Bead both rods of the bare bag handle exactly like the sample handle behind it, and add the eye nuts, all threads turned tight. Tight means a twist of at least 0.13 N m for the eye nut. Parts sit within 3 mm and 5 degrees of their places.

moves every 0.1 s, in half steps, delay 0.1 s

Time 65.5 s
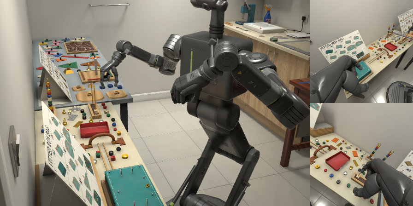C526 R443673674505597475408496462034t515512625i515580626m506543574r490540567l479539560e525662727 L528622511500592539600498506029t515484624i515422625m506456574r490459566l478461559e612625499

R498586499489556496500t500503500
R498586499489554496500t500502500r500500501
R498580499489550496500
R498576499490548497500
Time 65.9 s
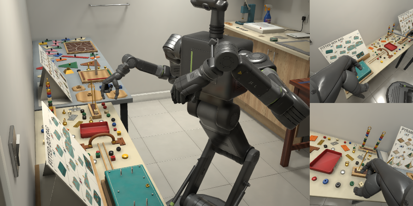C526 R442692673497594466400498503031t515515625i515577626m506544574r490540566l479539560e539676713 L528622511500592539600498506029t515484624i515422625m506456574r490459566l478461559e612625499

R501560498492538498500m500499500e535536444
R501542498496526500500e523516472
R500522500498514499500e511502493
hold
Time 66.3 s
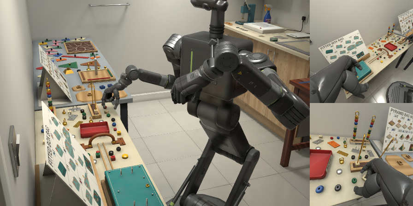C526 R442703673489592462404500527029t515516625i515577626m506543575r490540566l479539560e544681706 L528622511500592539600498506029t515484624i515422625m506456574r490459566l478461559e612625499

hold
hold
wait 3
R497500501
hold
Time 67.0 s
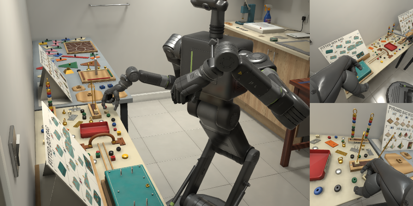C526 R442704673489592462404500528029t515516625i515577626m506543574r490540566l479539560e544680706 L528622511500592539600498506029t515484624i515422625m506456574r490459566l478461559e612625499

hold
hold
R496510495t500506500i500495500
R494522490
R495530485i500494500e498502499
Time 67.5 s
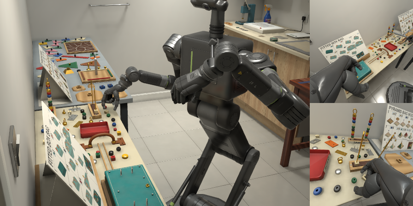C526 R442705673489592462404500527025t515518625i515575626m506543574r490540566l479539560e544681705 L528622511500592539600498506029t515484624i515422625m506456574r490459566l478461559e612625499

R494530483t500501500i500498500e498494511
R495528485t501510498i501490498m500500499r500501499l500500499e497494510
R497522489t500502500i500498500m500501500r500501500l499500500
R497516494t500507499i500493499m500500499r500500499l500500499
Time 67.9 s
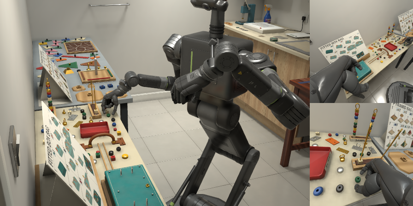C526 R441710670489592462404500528018t515523624i515570625m506543574r490540566l479539560e543680706 L528622511500592539600498506029t515484624i515422625m506456574r490459566l478461559e612625499

R498512496t499497501i499503501m500500501r500500501l500500501
R498510499
hold
R498512499t499497500
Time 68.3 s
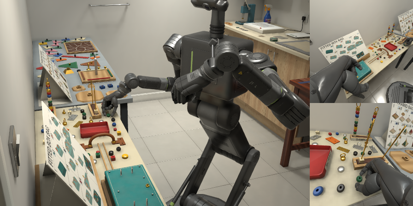C526 R441712670489592462404500528014t516526624i515568625m506543574r490540566l479539560e543681706 L528622511500592539600498506029t515484624i515422625m506456574r490459566l478461559e612625499

hold
Rt499496500i500502500l500500499
Rt498496501
Ri499503500
R499506497t499502501i500497501
R501500498t499503500i500496500
R501498498t499504500i500495500
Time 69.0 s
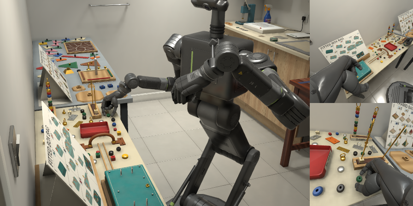C526 R441712670489592463404500528015t516526624i515569626m506543575r490540567l479539559e543681706 L528622511500592539600498506029t515484624i515422625m506456574r490459566l478461559e612625499

R501498498t499505500i500493500
Ri500495500
R498496499t500504500i500494500
R498496499t501503499i501495499m500500499r500500499
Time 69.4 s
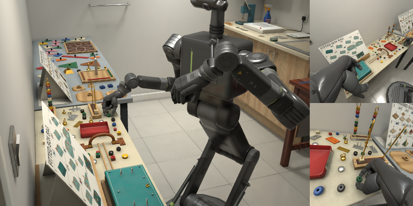C526 R441712669489592463404500528008t515529625i515563626m506543575r490540567l479539559e543681706 L528622511500592539600498506029t515484624i515422625m506456574r490459566l478461559e612625499

R498496499t501509497i502491497m500500497r500500497l500500498
R500486504t501514496i502486495l501500497
R504468514t501515495m500500497r500500497
R503446518500498500500t501515495i502486495m500500497r500500497l501501497
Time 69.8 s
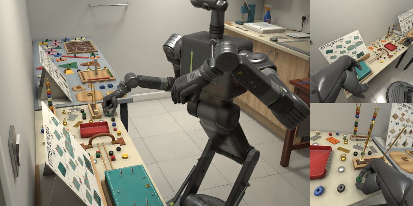C526 R441711670489592462404500528007t515530624i516561626m506543572r490540564l479539558e543681706 L528622511500592539600498506029t515484624i515422625m506456574r490459566l478461559e612625499

R500430516500496500500m500500497
R494410510500486500500t501514496m500500497r500500497l500500498
R487390506500470500500m500500497r500500497l500500498
R480372502500456500500
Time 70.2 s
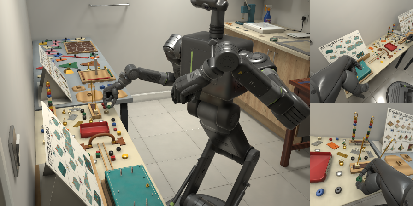C526 R441695673491592462402500522006t515531624i515560625m507544568r491540561l479540554e537673716 L528622511500592539600498506029t515484624i515422625m506456574r490459566l478461559e612625499

R472362500500450500500m500500497r499501497l500501498
R456374500501448498500
R432400498498450499500m500500497l500501498
R419434497498458499500r500501499l500501499
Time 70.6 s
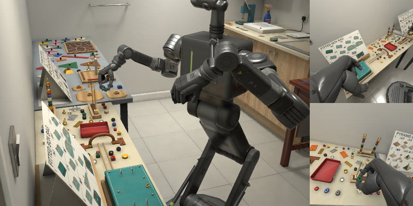C526 R436673673503592462400500493006t515531624i516560625m507544566r490541558l479541552e522662727 L528622512500592539600498506029t515484624i515422625m506456574r490459566l478461559e612625499

R423468497498468499500
R448492498500480500500m500501499r500501499
R476498498
hold
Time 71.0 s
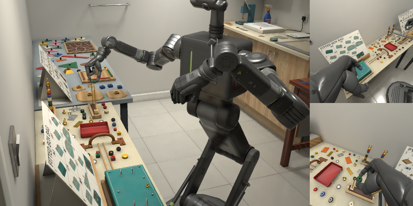C526 R422664673513592463405500468007t515531624i516560625m507544563r490542557l478542551e503653728 L527622511500592539600498506029t515484624i515422625m506456574r490459566l478461559e612625499

hold
hold
hold
hold
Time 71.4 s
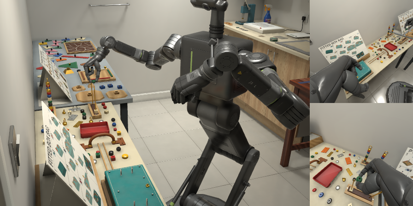C526 R422664673512592463405500469007t515531624i516560625m507545563r490542556l478542551e503653728 L527622511500592539600498506029t515484624i515422625m506456574r490459566l478461559e612625499

R501500498
hold
R502500497
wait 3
R501500494
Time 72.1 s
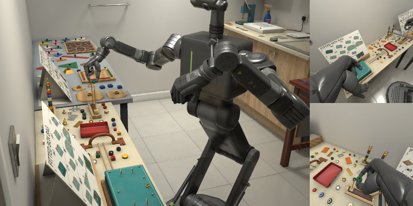C526 R422664673512592463405500469007t515531624i516560625m507545563r490542556l478542551e503654728 L527622511500592539600498506029t515484624i515422625m506456574r490459566l478461559e612625499

R503502488
R506504482
R507506481
R506506482
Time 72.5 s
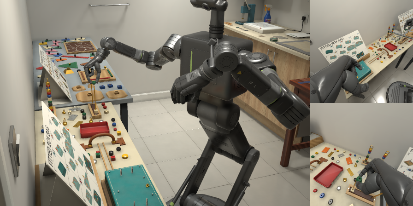C526 R423666670512592463405500469007t515531624i516560625m507545563r490542556l478542551e504654728 L527622511500592539600498506029t515484624i515422625m506456574r490459566l478461559e612625499

R503506488
R501508494
R501512498
R501514498
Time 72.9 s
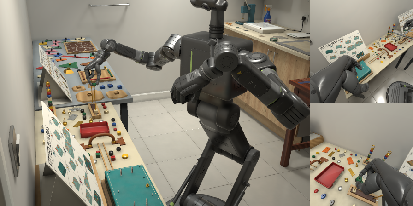C526 R423668669512592463405500469007t515531624i516560625m507545563r490542556l478542551e504655727 L527622511500592539600498506029t515484624i515422625m506456574r490459566l478461559e612625499

R499518497
R499532497
R501550498
R501572498e525518496
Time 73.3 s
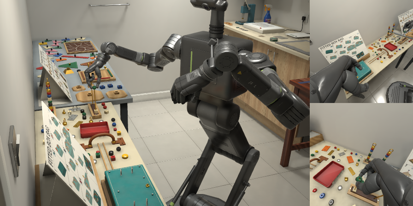C526 R423673669512592463405500469007t515531624i516560625m507545563r490542556l478542551e505656727 L527622511500592539600498506029t515484624i515422625m506456574r490459566l478461559e612625499

R500588500
R500596500
R501596498
R501582498
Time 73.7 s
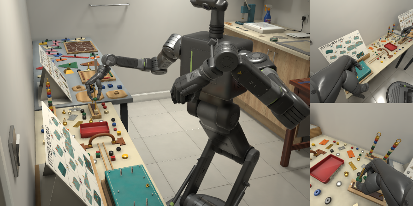C526 R423690669512592463405500469007t515531624i516560625m507545563r490542556l478542551e510660726 L528622511500592539600498506029t515484624i515422625m506456574r490459566l478461559e612625499

R501564498
R501536498
R501512498
hold
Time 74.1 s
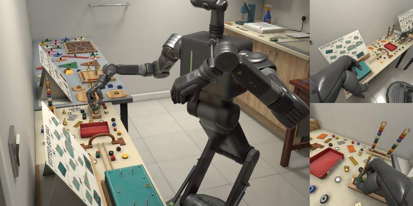C526 R423701669512592463405500469007t515531624i516560625m507545563r490542556l478542551e512664723 L527622511500592539600498506029t515484624i515422625m506456574r490459566l478461559e612625499

hold
hold
Rt500515496r500501499
hold
R500496500
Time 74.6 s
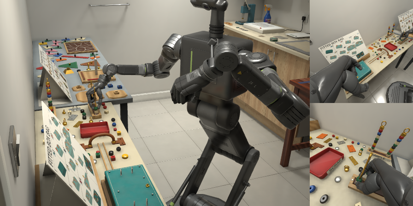C526 R423701669512592463405500469007t515531624i516560625m507545563r490543556l478542551e513665723 L528622511500592539600498506029t515484624i515422625m506456574r490459566l478461559e612625499

hold
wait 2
Rt501511497i502489497
R499500497t500504499i500496499
Rt500499500i500501500
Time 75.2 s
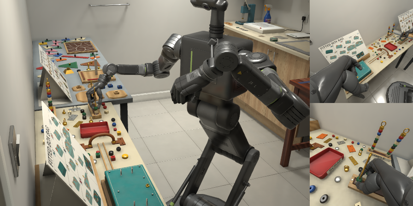C526 R423701669512592463405500469007t515531624i516561626m507545563r490543556l478542551e512664723 L528622511500592539600498506029t515484624i515422625m506456574r490459566l478461559e612625499

R501502498
R500502500t500498500i500501500
R500500500t500498500i500502500
R501482498t500494500i499507500m500500502r500499501l500499501
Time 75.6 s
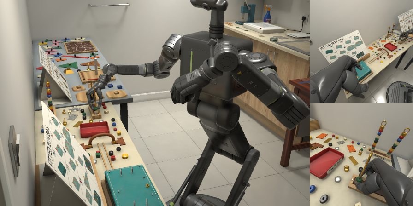C526 R423702669512592463405500469010t515528624i515563626m507545563r490543556l478542551e513665723 L528622511500592539600498506029t515484624i515422625m506456574r490459566l478461559e612625499

R501460498t500490500i499512500m500499505r500499502l500499504
R501432498t501489500i500512500m500499504r500498506l500499503
R498410499t500493500m500499507r500499504l501499505
R499394497t500497500m500500506r500497504l501499504
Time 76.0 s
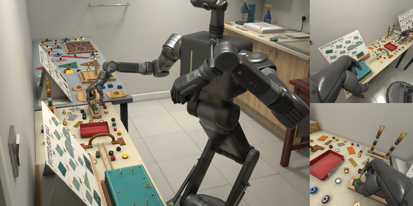C526 R423693669512592463405500469026t515518624i515575626m507544567r490541560l478540554e511661725 L528622511500592539600498506029t515484624i515422625m506456574r490459566l478461559e612625499

R499390497m499500505r500498503l501499504
R501392498r500499503
R500398500m500500501
R501418498m500500501l500500501e472470509
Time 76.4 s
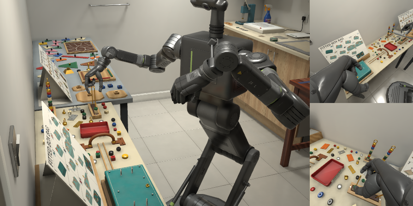C526 R423674669512592463405500469028t515516624i515577626m506543573r490539564l479539559e506657727 L528622511500592539600498506029t515484624i515422625m506456574r490459566l478461559e612625499

R499440497r500501501e479476509
R501468498r500501501
Rr500501501
Rr500500501
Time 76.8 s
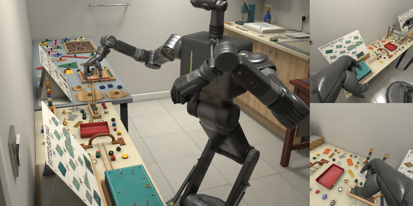C526 R423661669512592463405500469028t515516624i515577626m506543574r490540565l479539560e502652728 L527622511500592539600498506029t515484624i515422625m506456574r490459566l478461559e612625499

hold
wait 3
Re495520485
Re489538471
R499498497e485550461
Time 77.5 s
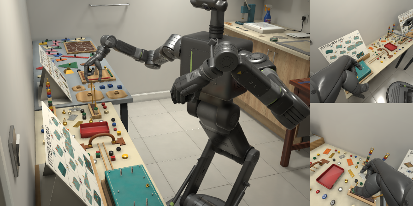C526 R423662669512592463405500469028t515516624i515577626m506543574r490540566l479539560e501656726 L528622512500592539600498506029t515484624i515422625m506456574r490459566l478461559e612625499

Re483550458
Re481548457
Re478546450
Re478542450
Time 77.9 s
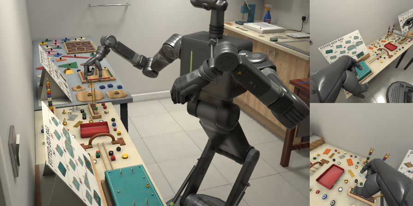C526 R423662669512592463405500469028t515516624i515577626m506543574r490540566l479539560e498665717 L527622511500592539600498506029t515484624i515422625m506456574r490459566l478461559e612625499

Re480534454
hold
hold
R501498498
